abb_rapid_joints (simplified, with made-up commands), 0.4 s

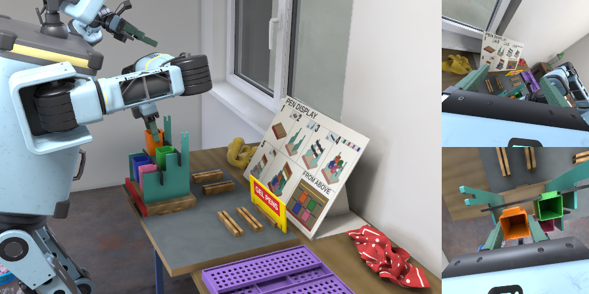R joints 115 2 -100 112 -98 82 111, 344 62 230, 21 0 -98, 0 -100 0, 48. L joints 40 69 17 138 -82 60 33, 391 250 505, 65 -69 -31, -57 -72 40, 110. Torso joints 474. Base. Camera -66 -1401 804, 38 85 -38, 92 -40 1
T_ROB_R: MoveAbsJ [115.2,1.8,-99.9,111.6,-97.8,82.3,110.8], v10, fine, tool0;
T_ROB_R: g_MoveTo 48.3;
T_ROB_L: MoveAbsJ [39.8,69.1,16.6,138.2,-82.2,59.7,33.3], v10, fine, tool0;
T_ROB_L: g_MoveTo 110.0;
Set_torso [473.8];
Set_base [0.0,0.0,0.0];

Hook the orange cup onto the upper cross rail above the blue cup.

T_ROB_R: MoveAbsJ [114.0,2.0,-101.1,109.9,-99.2,81.3,109.2], v40, fine, tool0;
T_ROB_R: g_MoveTo 42.4;
T_ROB_L: MoveAbsJ [39.8,69.1,16.6,138.2,-82.1,59.7,33.3], v10, fine, tool0;
